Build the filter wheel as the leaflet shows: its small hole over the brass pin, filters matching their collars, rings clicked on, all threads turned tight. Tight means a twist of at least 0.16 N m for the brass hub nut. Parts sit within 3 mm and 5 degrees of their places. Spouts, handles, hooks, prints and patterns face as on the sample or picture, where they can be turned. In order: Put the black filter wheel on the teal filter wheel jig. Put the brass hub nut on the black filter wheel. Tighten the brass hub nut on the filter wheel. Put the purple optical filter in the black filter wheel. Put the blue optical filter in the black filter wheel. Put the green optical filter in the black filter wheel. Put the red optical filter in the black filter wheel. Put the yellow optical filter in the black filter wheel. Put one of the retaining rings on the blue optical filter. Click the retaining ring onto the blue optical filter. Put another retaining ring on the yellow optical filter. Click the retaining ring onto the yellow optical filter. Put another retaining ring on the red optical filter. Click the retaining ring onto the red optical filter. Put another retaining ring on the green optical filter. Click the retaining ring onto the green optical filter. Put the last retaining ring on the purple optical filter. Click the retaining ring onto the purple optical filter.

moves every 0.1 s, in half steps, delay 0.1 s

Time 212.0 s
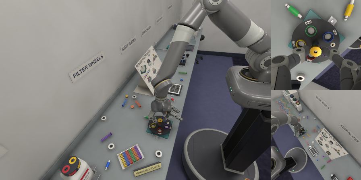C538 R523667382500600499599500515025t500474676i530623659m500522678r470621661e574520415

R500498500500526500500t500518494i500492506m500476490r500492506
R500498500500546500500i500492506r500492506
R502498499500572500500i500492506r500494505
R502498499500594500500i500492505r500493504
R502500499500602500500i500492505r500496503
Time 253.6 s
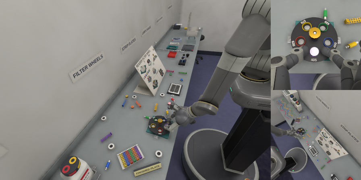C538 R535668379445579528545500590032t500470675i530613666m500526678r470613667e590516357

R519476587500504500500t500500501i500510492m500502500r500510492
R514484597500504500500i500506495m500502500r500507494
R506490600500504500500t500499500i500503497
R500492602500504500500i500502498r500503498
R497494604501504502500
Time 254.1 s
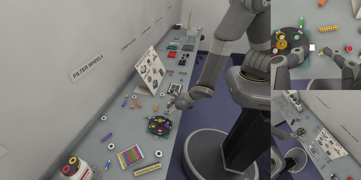C538 R538663406446579529548500588035t500470676i530623658m500528678r470624657e586510376

R494496603501504502500
R488498602500506500500
R487498603e486502568
R489498603500504500500
R491498602500504500500
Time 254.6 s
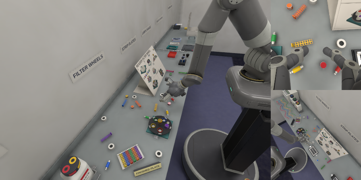C538 R536662434447579532551500586035t500470676i530624657m500528678r470625657e581511397

R491500602500504500500
R496500602501504502500
R500500602501504502500
R507502602500504500500e504510566
R516504601500506500500
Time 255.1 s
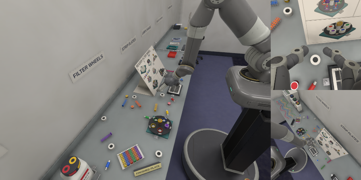C538 R535663463448578534554500584035t500470676i530624657m500528678r470625657e581513417

R526504597
R539504592500504500500
R554506586500504500500
R565508577501504502500e522510562
R575508566501504502500e522510554
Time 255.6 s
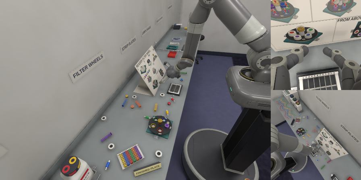C538 R548664488449578536558500582035t500470676i530624657m500528678r470625657e587515437

R583508554500504500500
R591510547500506500500
R595512539
R596512529500504500500e531512549
R596514522500504500500e527516547
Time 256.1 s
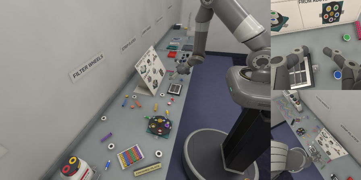C538 R573667501450578538561500580035t500470676i530624657m500528678r470625657e596518452

R593516517502504499500e530518547
R580518511e526522545
R558518506500502500500e518522536
R533516503e510518524
R513508501e504510510
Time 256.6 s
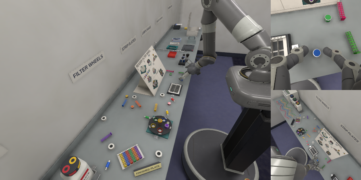C538 R592672503451578539562500578035t500470676i530624657m500528678r470625657e602523463

Re498502501
hold
hold
R499508503
R499514503
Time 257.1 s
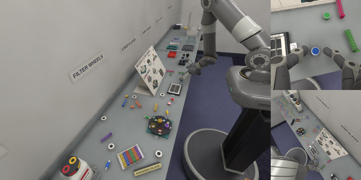C538 R592673504451578539562499578035t500470676i530624657m500528678r470625657e602524463

R498518501
R498518501501500502500
R500518500
R500516500t500504500m500495500
R500512500
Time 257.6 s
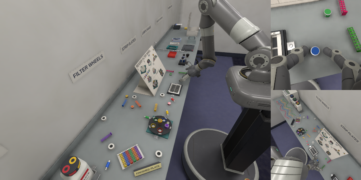C538 R592678504451578540562500578034t500470676i530624657m500527678r470625657e601529467

R500508500t500504500m500494500
R500504500t500504500m500494500
Rt500504500m500494500
Rt500504500m500494500
Rt500501500m500499500
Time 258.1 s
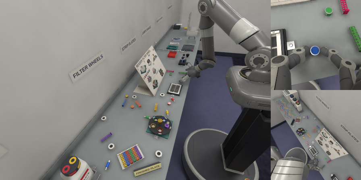C538 R591679503450577539562500578022t500474676i530624657m500519679r470625657e601530468

Rt500503499i500499501m500495498r500499501
Rt500506498i500494505m500491496r500496503
R501502502t500508497i500493506m500488495r500492507
R496484498i500492506m500490496r500493506
R485464491499498498500t500508498i500492506r500492506e495462465
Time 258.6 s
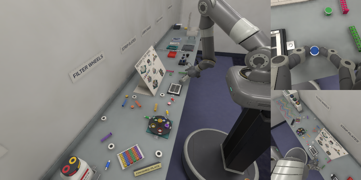C538 R591677504451577540562500578020t500474675i530618663m500517677r470619662e601528467

R460458471500490500500t500507498i500492506m500492497r500492506e489456453
R435464453500482500500t500504499i500492505m500495499r500492506e484460449
R423472442500476500500t500503499i500492505m500496499r500493504e479466447
R422476436500474500500r500498501
R423480430500476500500r500502499
